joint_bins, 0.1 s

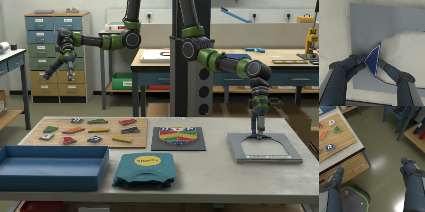R joints 11 0 99 56 -99 43, 542 -150 998, 54 36 -76, 52 -85 -2, 126, tips 0 -75 146, 12 74 147, -12 74 147. L joints 100 10 79 27 -61 132, 35 707 883, -3 -4 -100, 51 86 -5, 25, tips 0 21 145, 12 -21 146, -12 -21 146. Torso joints 780. Base. Camera 1111 1886 1435, -46 -84 -27, -87 48 0

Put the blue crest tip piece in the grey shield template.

128 128 128 128 128 128 255 128 128 128 128 128 128 128 128 128 128 128 128 128 128 128 21 128 130 129 128 126 128 128 126 128 128 128 128 128
